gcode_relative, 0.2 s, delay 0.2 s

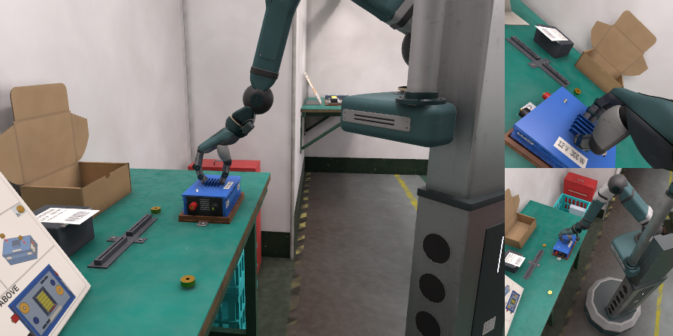R 358 414 80, -3 4 -100, 66 75 1, 29, tips 16 24 124, 22 68 125, 5 68 124. Base. Camera -556 841 376, 83 -50 -26, -52 -86 -1

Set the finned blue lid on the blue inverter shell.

G91 G1 X-0.7 Y-1.2 Z1.9 A0.0 B0.0 C0.0 S14.4
